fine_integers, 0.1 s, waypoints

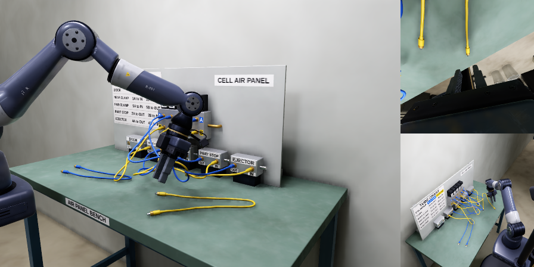R 388 -363 108, -43 15 -89, -34 -94 0, 29. Base. Camera -160 -943 390, 77 61 -20, 62 -79 -1
38836,-36271,10799,-29343,5145,7121,2854,0,0,0

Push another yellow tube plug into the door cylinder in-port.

37220,-36338,6937,-29302,5240,7125,2854,37,-6,5
